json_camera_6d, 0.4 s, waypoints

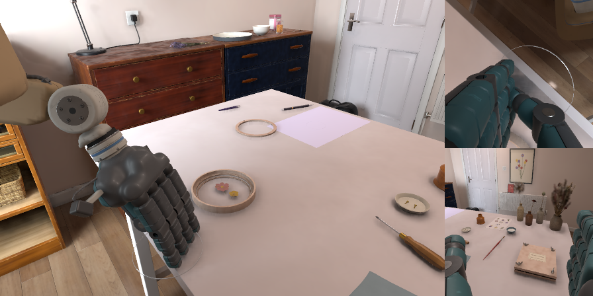R 323 170 -74, 63 -32 70, 78 25 -58, 156, tips 0 -96 181, 43 93 184, 14 93 184, -14 93 184, -43 93 184. L -96 157 539, 47 83 29, -83 31 47, 0, tips 0 -9 182, 43 -17 196, 14 -17 196, -14 -17 196, -43 -17 196. Camera 422, -4 -88 -47
{"right": {"position": [0.323, 0.170, -0.074], "rotation": [-0.011, -0.912, -0.410, 0.776, 0.251, -0.579], "gripper": 0.156, "thumb": [0.000, -0.096, 0.181], "index": [0.043, 0.093, 0.184], "middle": [0.014, 0.093, 0.184], "ring": [-0.014, 0.093, 0.184], "little": [-0.043, 0.093, 0.184]}, "left": {"position": [-0.096, 0.157, 0.539], "rotation": [-0.299, 0.465, -0.833, -0.828, 0.308, 0.469], "gripper": 0.000, "thumb": [0.000, -0.009, 0.182], "index": [0.043, -0.017, 0.196], "middle": [0.014, -0.017, 0.196], "ring": [-0.014, -0.017, 0.196], "little": [-0.043, -0.017, 0.196]}}

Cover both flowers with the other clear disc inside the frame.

{"right": {"position": [0.323, 0.170, -0.075], "rotation": [-0.012, -0.913, -0.409, 0.775, 0.250, -0.580], "gripper": 0.156, "thumb": [0.000, -0.096, 0.181], "index": [0.043, 0.093, 0.184], "middle": [0.014, 0.093, 0.184], "ring": [-0.014, 0.093, 0.184], "little": [-0.043, 0.093, 0.184]}, "left": {"position": [-0.138, 0.135, 0.534], "rotation": [-0.301, 0.465, -0.832, -0.876, 0.211, 0.434], "gripper": 0.000, "thumb": [0.000, -0.040, 0.159], "index": [0.043, -0.014, 0.195], "middle": [0.014, -0.014, 0.196], "ring": [-0.014, -0.014, 0.196], "little": [-0.043, -0.015, 0.196]}}
